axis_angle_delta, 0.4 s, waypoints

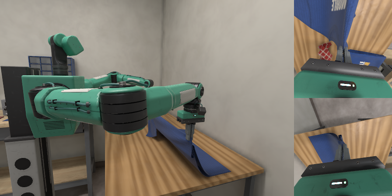R 640 -357 212, -1 0 -100, -100 0 1, 4. L 637 274 213, 0 0 -100, -100 0 0, 4. Base. Camera 293 -864 477, 28 95 -15, 96 -28 1

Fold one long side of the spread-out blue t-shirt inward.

right position: 3.9 0.0 4.2; rotation: -0.89 -0.45 0.07 0.1; gripper: 0.2
left position: 3.9 0.0 4.1; rotation: 0.69 -0.71 0.12 0.2; gripper: 0.0
base: 0.0 0.0 0.0
